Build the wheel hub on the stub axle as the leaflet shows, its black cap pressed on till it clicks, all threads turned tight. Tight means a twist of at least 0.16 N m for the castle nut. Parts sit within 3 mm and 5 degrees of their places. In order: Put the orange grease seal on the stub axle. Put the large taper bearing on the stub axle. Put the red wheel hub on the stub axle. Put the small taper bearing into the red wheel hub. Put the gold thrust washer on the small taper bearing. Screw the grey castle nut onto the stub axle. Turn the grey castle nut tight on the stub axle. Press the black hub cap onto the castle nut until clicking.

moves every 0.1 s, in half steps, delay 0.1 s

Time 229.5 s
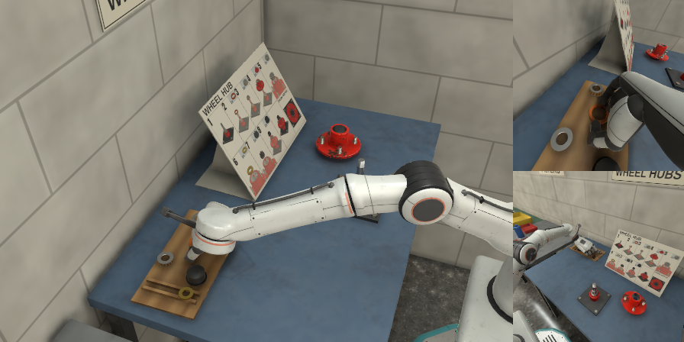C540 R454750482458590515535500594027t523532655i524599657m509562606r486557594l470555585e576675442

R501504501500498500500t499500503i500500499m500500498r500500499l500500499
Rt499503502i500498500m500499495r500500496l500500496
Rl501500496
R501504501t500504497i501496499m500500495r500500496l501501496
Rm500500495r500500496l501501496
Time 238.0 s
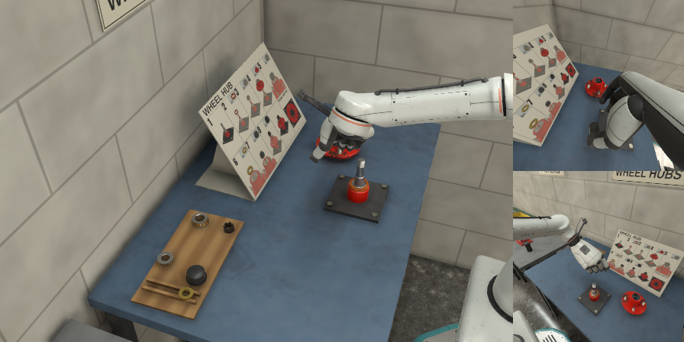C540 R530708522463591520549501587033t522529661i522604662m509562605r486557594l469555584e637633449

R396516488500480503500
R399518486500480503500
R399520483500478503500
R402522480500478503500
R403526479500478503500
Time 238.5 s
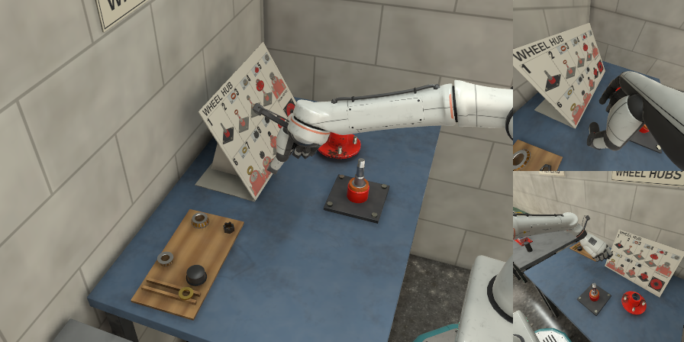C540 R501713518461591512532501595033t522529661i522604662m509562605r486557594l469555584e618639453

R402530475500478503500
R405532472501480504500
R408534472501480504500
R408538469501478504500
R411540467501478504500
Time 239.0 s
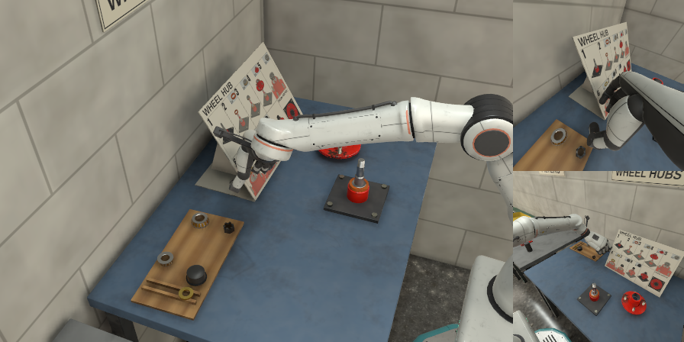C540 R475722511459591505513501599033t522529661i522604662m509562605r486557594l469555584e600649454

R416542465501480504500
R425546467501482504500
R442548474501486504500
R468544485498492504500
R488536495
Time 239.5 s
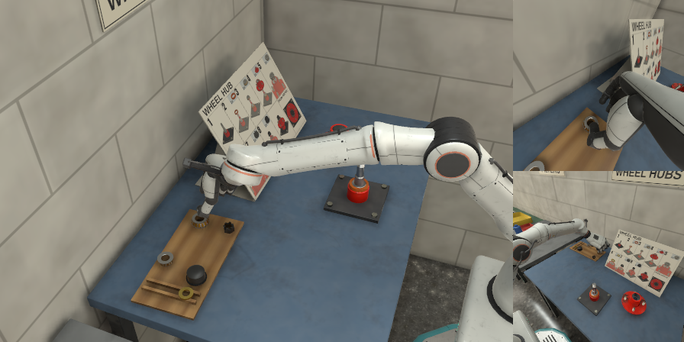C540 R454736502458591499497500600033t522529661i522604662m509562605r486557594l469555584e587660454

R499518499500498503500
R503502500
hold
hold
hold
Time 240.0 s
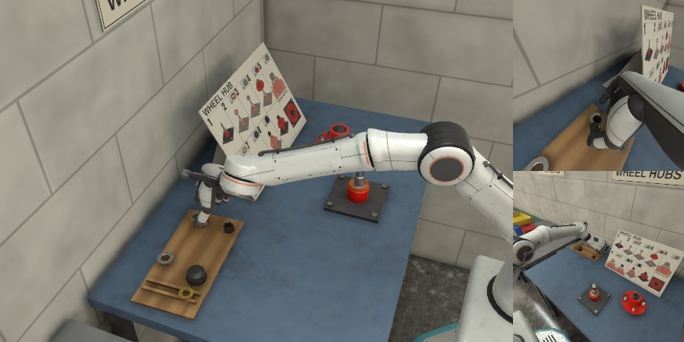C540 R454739501457590498496500600033t522529661i522604662m509562605r486557594l469555584e587660454

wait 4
R504510502
R504526502
R504536502
R503536500
R504530502
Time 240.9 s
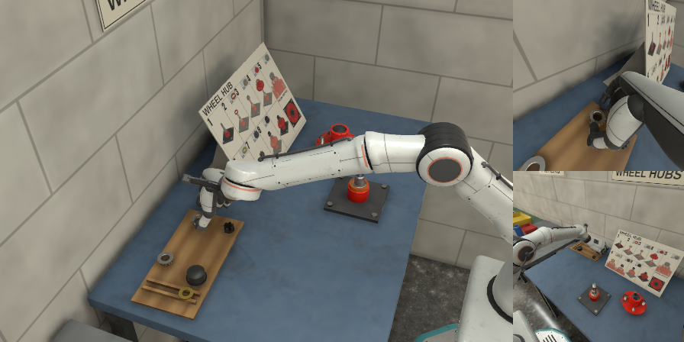C540 R454745502457590498496500600033t522529661i522604662m509562605r486557594l469555584e586662454

R503522500
R503508500
hold
hold
R501504501t500503495i501497495
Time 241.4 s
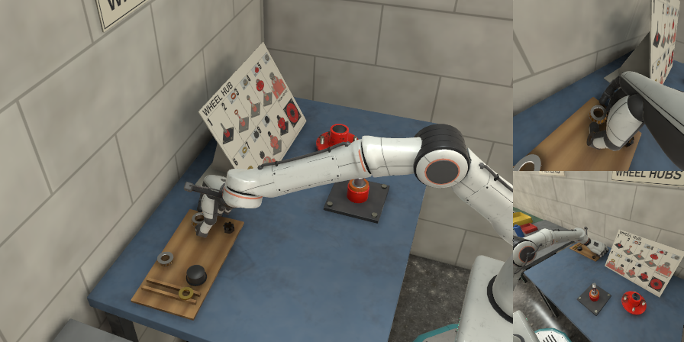C540 R454748502457590498496500600033t523529660i522604662m509562605r486557594l469555584e586662455

Rt501505494i502495494
R501504501
Rt501503499i501496499
R501500499i500495500
hold
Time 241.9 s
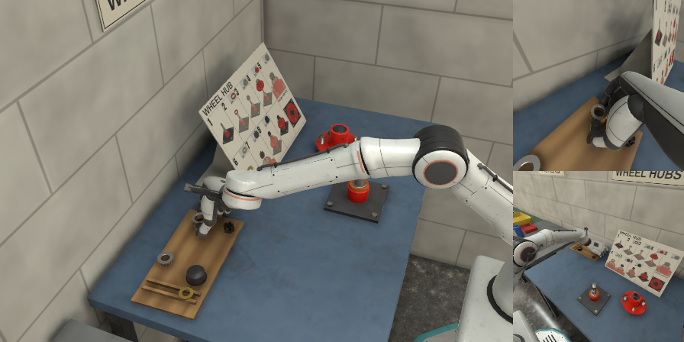C540 R454750502457590498496500600024t524534655i524597656m509562605r486557594l469555584e585663455

Rt500502500i500499500
R501498501t500503499i500499500l501500500
Rt500505498i501497499m500500497r500500497l501500498
Rt500507498i501494498m500499495r500500496l501501496
R503496500r500500496
R503480500t501508498m500500495r500500496l501501496
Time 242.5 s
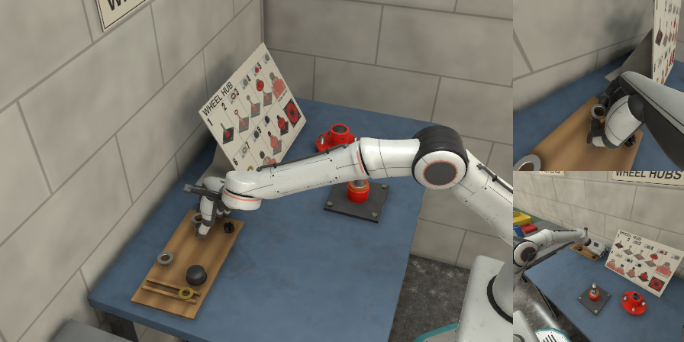C540 R454750502457590498496500600023t524535655i524596657m509561601r486557590l470556580e585663455

R503458500m500500495r500500496l501501497
R510430502500502500500r500500496l501501497
R524416506500504500500m500500496r500501496l500501497
R549418510500508500500t500507498m500500496r499501496l500501497
R574434514500512500500
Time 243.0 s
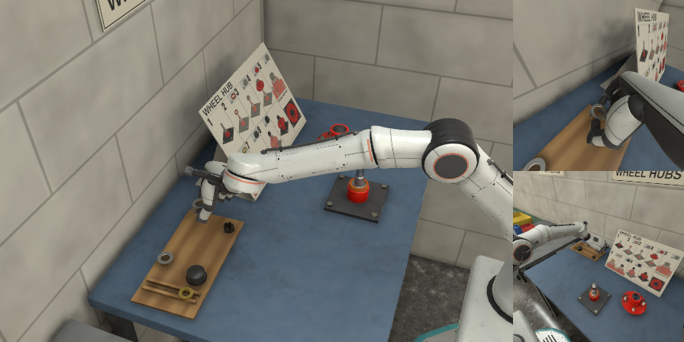C540 R461731503457590501501500600023t524535655i524597657m509561593r486558583l470558575e592656454

R591454518500514500500m500501496r499501497l500501497
R598468520499516499500
R601476520499516499500m500502498r500502498l500501498
R602478519500516497500
R605478519500518497500m500501499r500502498
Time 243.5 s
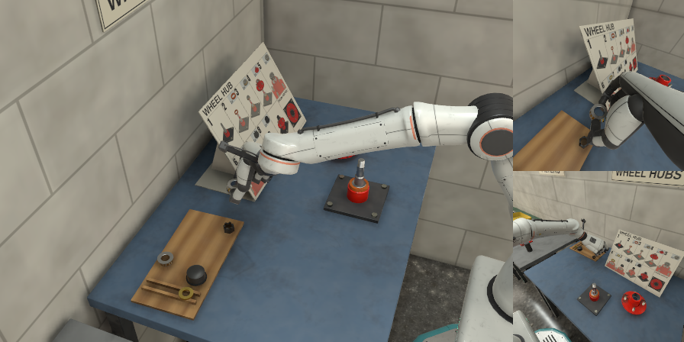C540 R485724508456590506513500599024t524535655i524597657m509563590r486560581l469559572e611642452

R602478519500518497500
R601478520500516497500
R601478520500516497500
R604476520500518497500
R604476520499518499500
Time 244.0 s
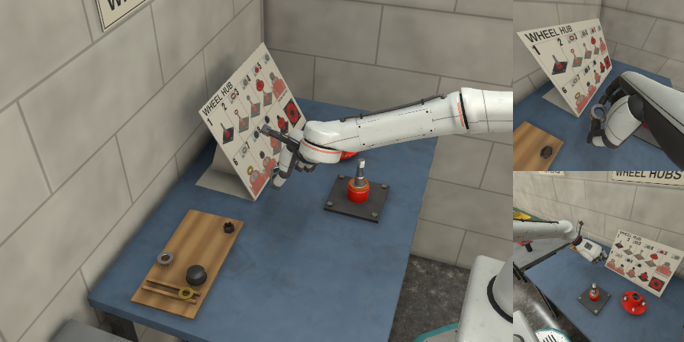C540 R512718513458590513529500596024t524535655i524597657m509564589r486561579l469560572e631634449

R602478519499518499500
R602478519500518497500
R601478520500518497500
R600478519500518497500
R601476520500518497500
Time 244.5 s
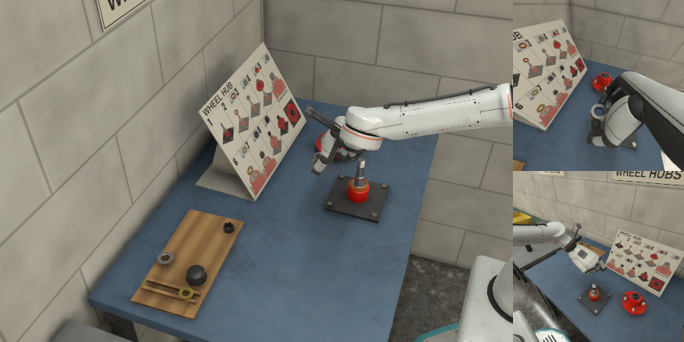C540 R542711519460590519545501589024t524535655i524597657m509564589r486561579l469560572e651631445

R600478519500516497500
R591490518500516497500
R577502514500514497500
R546516510500510497500
R521526505
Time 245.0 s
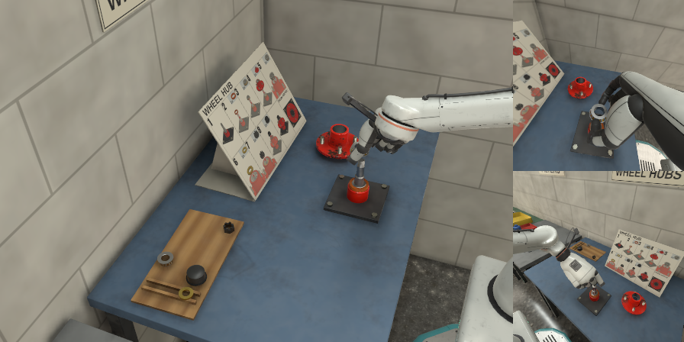C540 R561710523463590523554501584024t523535655i524597657m509564589r486561579l469560572e664632440

R505520503
R501506501
hold
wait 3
R500500500
R499500499
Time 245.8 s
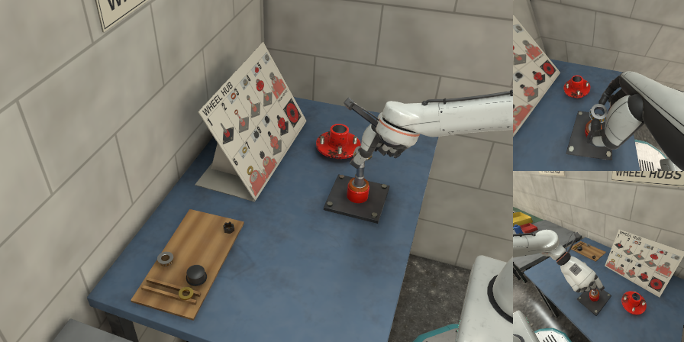C540 R562713523464590524555500584024t523535655i524597657m509564589r486561579l469560572e663632440

hold
hold
hold
R503516500
R501536499
R501554499
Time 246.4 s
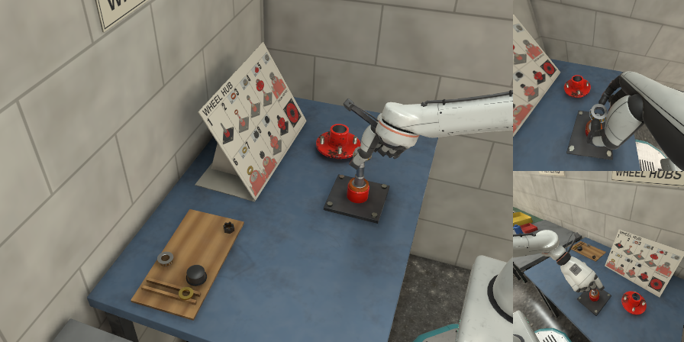C540 R562716523464590524555500584024t523535655i524597657m509564589r486561579l469560572e662632441

R501562499
R503554500
R503538500
R503528500
R501524499
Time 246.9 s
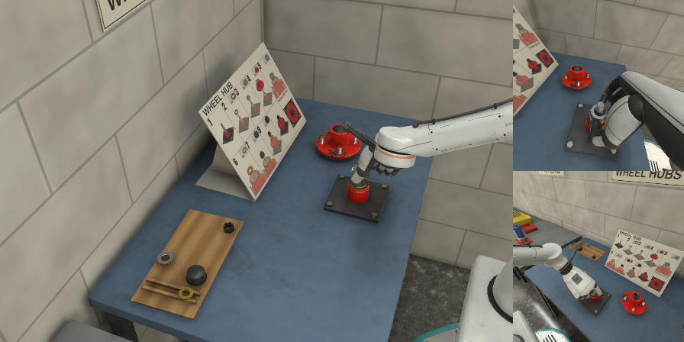C540 R562730523464590524555500584024t523535655i524597657m509564589r486561579l469560572e657632442

R500522500
R503524500
R503522500
R503518500
R501510499
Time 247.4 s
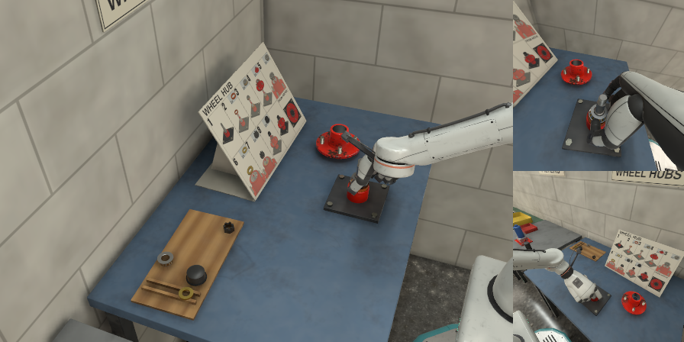C540 R561736523464590524555500584024t524535655i524597657m509564589r486561579l469560572e654631444

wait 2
R501502501t501505498i501495498
Rt500502499i500498499
Rt500499500i500501500
R500498500i499502500
R501480499t499498500i499503500
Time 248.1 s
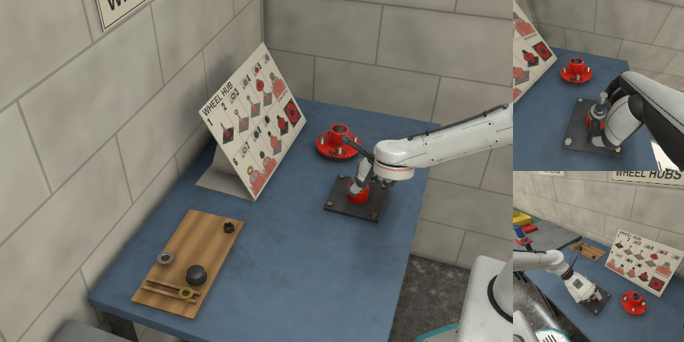C540 R562737523464590523555500584025t524534655i524598656m509564589r486561579l469560572e654631444

R500458500t499497500i500503500
R500434500i500503500m500499505r500498503l500499502
R500420500m500499508r500497509l501497508
R500412500m500499508r500499507l500498505
R500420500m500500509r500499504l501497505
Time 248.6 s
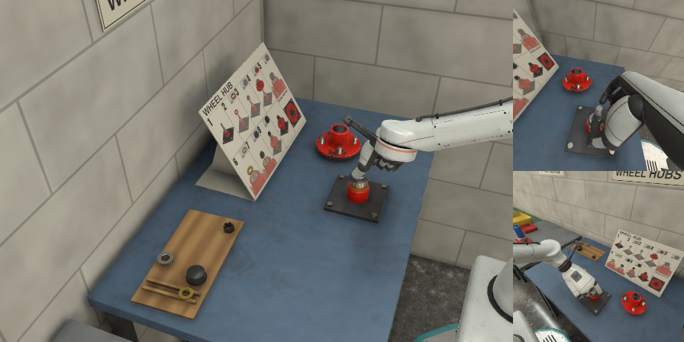C540 R562720523464590524555500584029t523531655i524601656m509562597r486558587l469557578e661632441

R500436500m500500508r500500503l501498504
R500460500t500501500
R500482503m500500503r500500503
Rr500500503l501500502
R500500500r500500503
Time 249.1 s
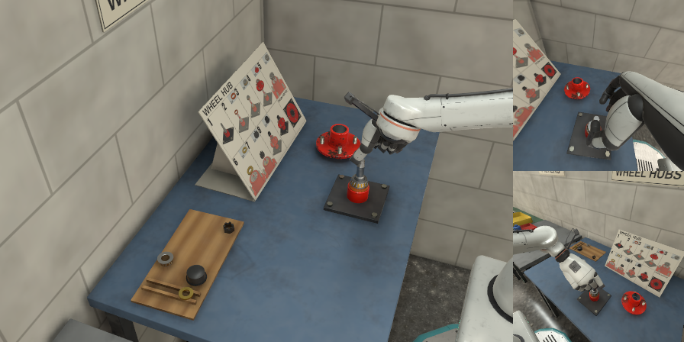C540 R562710523464590524555500584029t523532655i524601656m509562605r486558592l470555583e664632440

Rr500500503l500501502
hold
Rt500497505i500505507m499500506
Rt500485517i501520519m498507532
Rt502467521i504535520m498539561
Rt501462514i508537511m500574561
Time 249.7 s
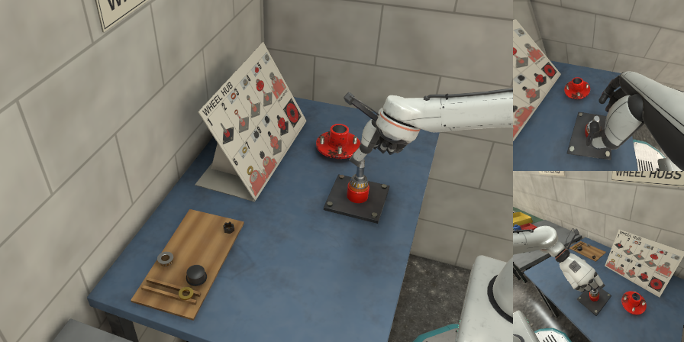C540 R561710523464590524555500584062t524515673i525625676m507571643r486558594l470556584e664632440

Rt499470503i507523501m501568535
Rt497485498i506508499m502547509
Ri503502499m501521500
hold
R501496501t499503501i501499500m500496500
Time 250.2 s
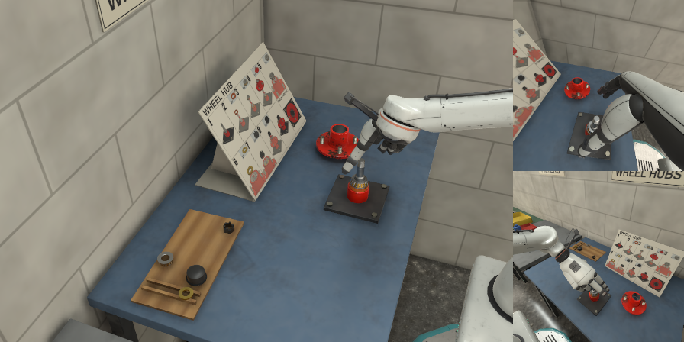C540 R562710523464590524555500584136t522485675i533645678m509648678r486558594l470556584e664632440

R500484508499502499500t499509501i501498499m500490500
R495472521495504497500t500508501m500495500
R485474546489506494500m500496500
R477482571484510488500i500498500
R475494589480512486500i500497500
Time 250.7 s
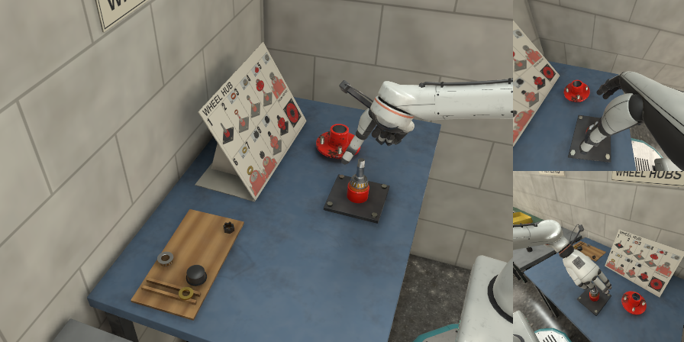C540 R559704532470594518559503581126t522493676i534641678m508640678r486558594l470556584e653631444

R477500598477512489500
R483506604475510493500
R487514603476508494500
R493520600476506497500t500502501i500498501m500497500r500500499l501500499
R500526602476506500500t500501500i500500501m500499500r500499500l501500500
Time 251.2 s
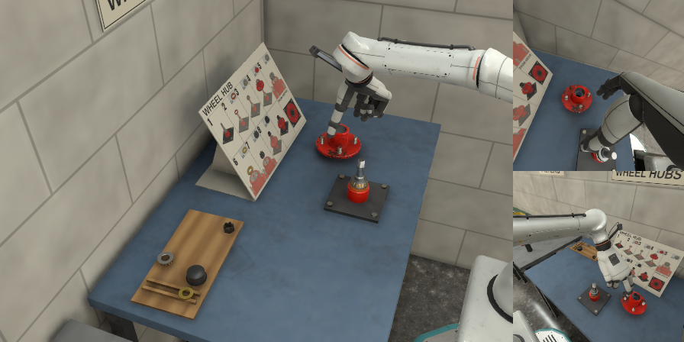C540 R555707556479598499566515573124t522493677i534638678m508639678r486558594l470556584e628637465

R507530601477504504500i500501500
R510532593478502506500l500500501
R514538576483500505500
R512544559488500505500
R507538532496500504500i500499500
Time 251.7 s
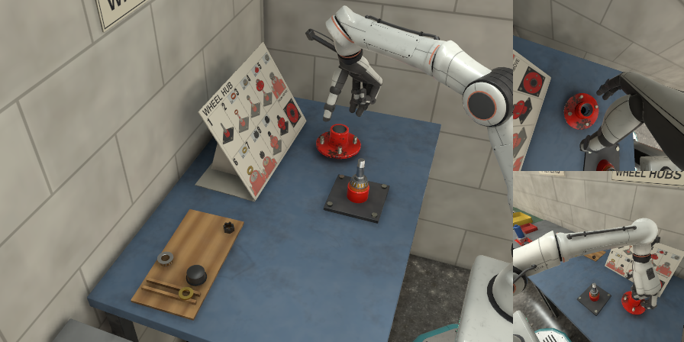C540 R557717579477595477567532566122t522495677i534639678m508638678r486557594l470556585e617652489

R504528510500502503500
R501514499
R500502497
hold
hold
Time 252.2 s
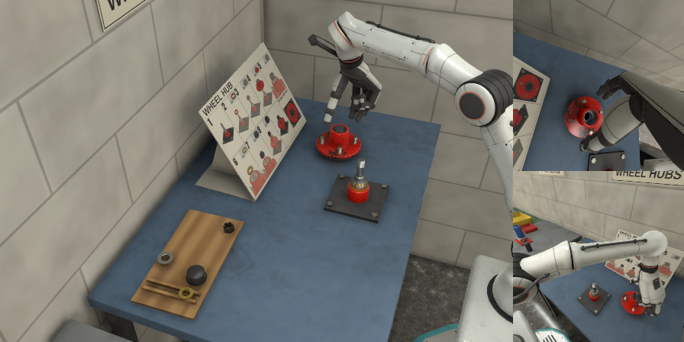C540 R558723582475594476567534565122t522495677i534638678m508638678r486557594l470556585e617652490

hold
hold
hold
R502496496
hold
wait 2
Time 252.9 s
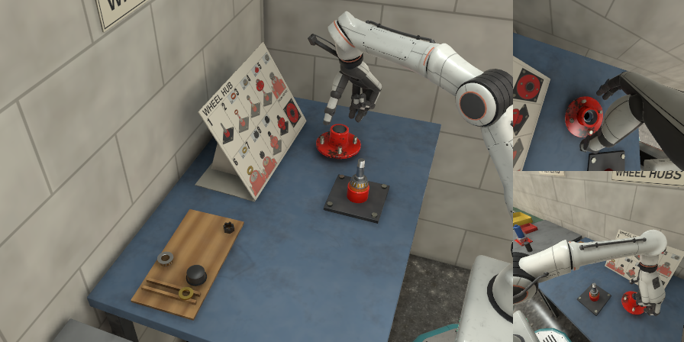C540 R558722582475594476568534565122t522495677i534638678m508638678r486557594l470556585e617652490

R504514499
R506530500
R506548500
R506556500
R504556499
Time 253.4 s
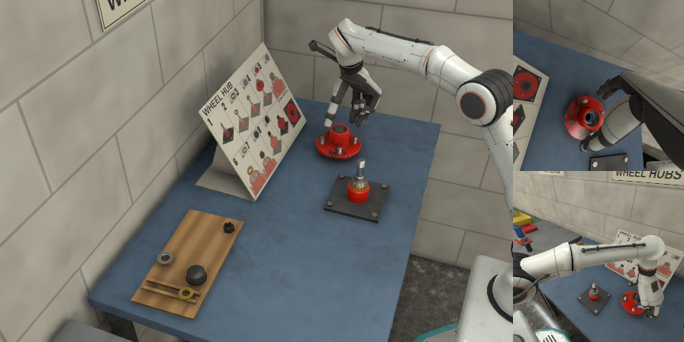C540 R559733582476594476567534565122t522495677i534638678m508638678r486557594l470556585e618652490

R501546499
R500534497
R501524499
R501510499
Ri500501500
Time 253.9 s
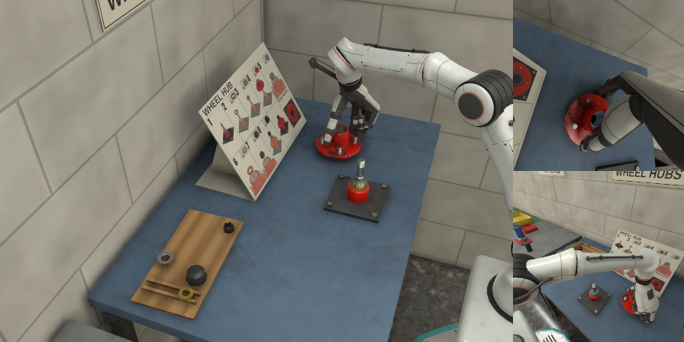C540 R559741583475594476567534565121t522495677i533637678m508637678r486557594l470556585e617653491

Rm501501500
Ri500502500m501502500
Rt500503500i500499500m501498500
Rt500505500i500497500m500495500
hold
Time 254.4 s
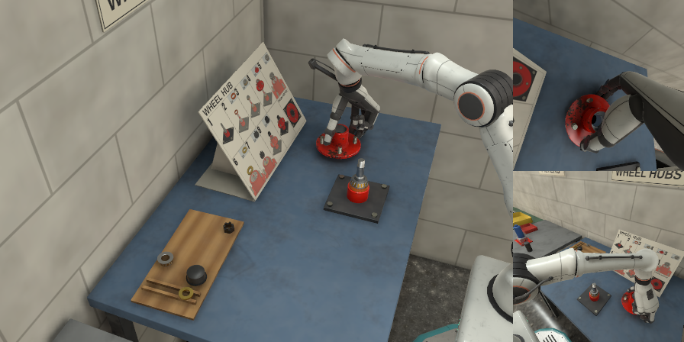C540 R559741583476594477568533566117t522498677i533636678m509635678r486557594l470556585e617653491

Rt500505500i500496500m500495500
Rt500505500i500496500m500495500
Ri500496500m500495500
Rt500504500i500496500m500495500
Rt500504500i500496500m500501500
Rt499504500i500496500m500501500
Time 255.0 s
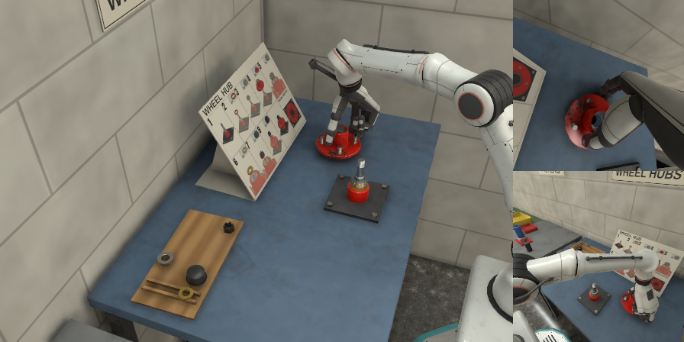C540 R559742583476594477568534565102t522506677i533629678m509630678r486557594l470556585e617653491

Rt499499500i500496500
Rt500505500i500498500m500496500r500500499l500500499
Rt501516500i500493500m500491499r500501496l500500497
Rt501527499i499488501m500487499r500500496l501500496
Rt501526499i499486501m500486499r500500496l501501496
Rt501527498i499482500m500483498r500500496l501501496
Rt501525499m500482498r500500496l501501496
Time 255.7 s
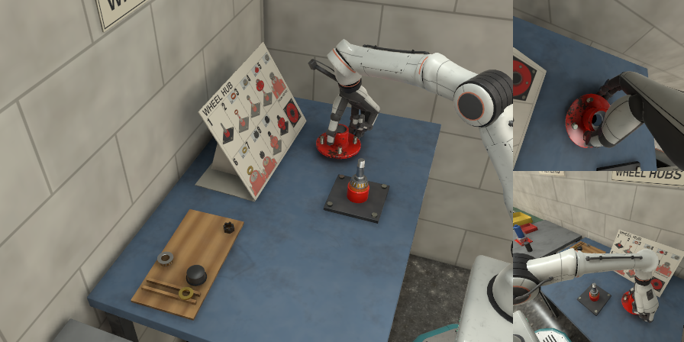C540 R558742582476594477568534566094t522513676i534628678m509628678r486557588l470556580e617653491

Rr500501496l501501497
Rr500501496l500501497
hold
Rr499501496l500501497
hold
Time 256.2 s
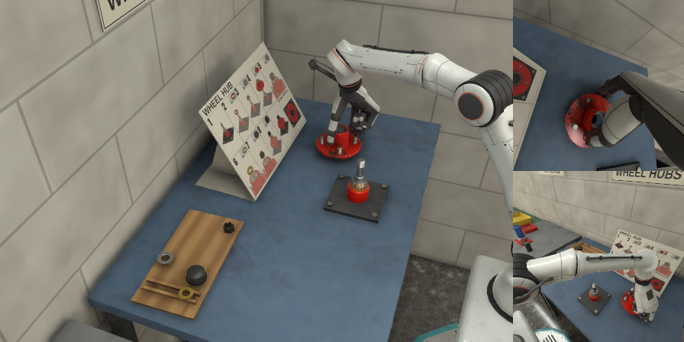C540 R558742582476594477568534565094t522512676i534627678m509628678r486558583l470558575e617653491

R501486499
R501468499r500502498l500501498
R502440496
R500406492501498501500t500525498i499483500m499483498
R505382479500496503500
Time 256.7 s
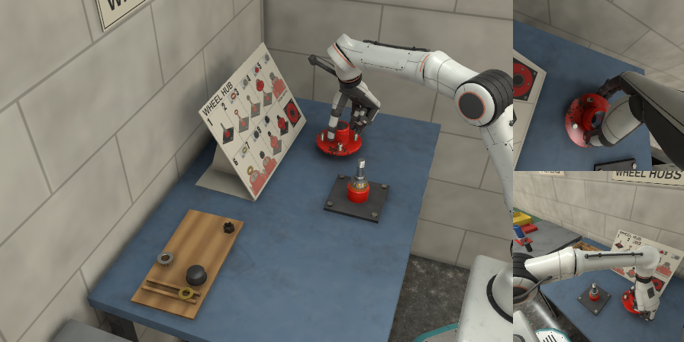C540 R559733582476594477568533566094t522513676i534629678m509629678r486560580l469559572e618651489

R508386461499494501500
R508400442499492501500
R507416427499492501500r499501500
R509424417499490501500
R511428413497490500500
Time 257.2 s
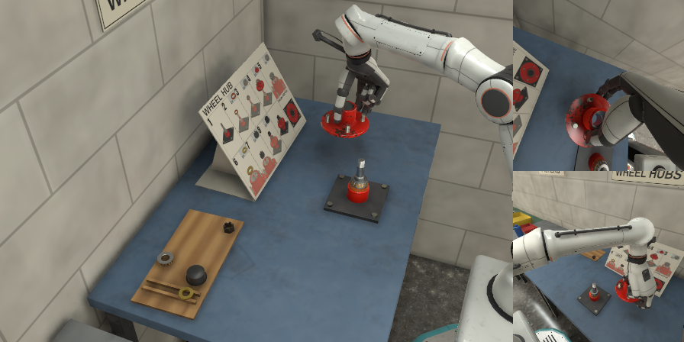C540 R560710566477594476563533570094t522514676i534629678m509629678r486560580l469559572e625642476

R511436410497488500500
R511444407497488500500
R513454403497488500500
R513462400497488500500
R511476404496490501500
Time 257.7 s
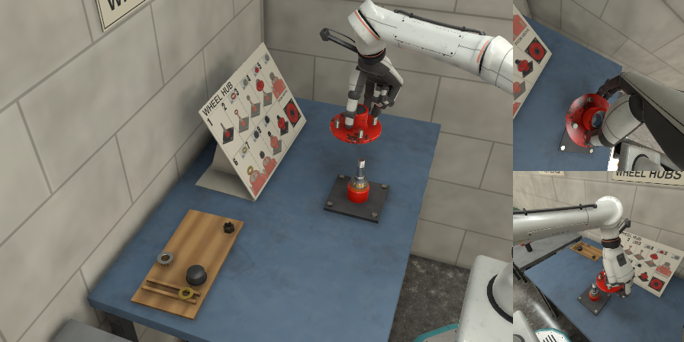C540 R563698540480595474555533577094t522514676i534629678m509629678r485561580l469559572e638634458

R509490414496490501500
R508504440497492500500
R506514468
R505514490
R503504500
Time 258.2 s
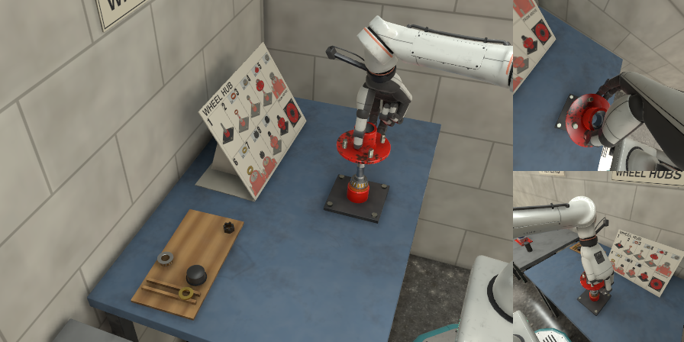C540 R564702525482594472551533579094t522514676i534629678m509629678r485561580l469559572e645632450

hold
hold
hold
R504508502
R504532504497500503500
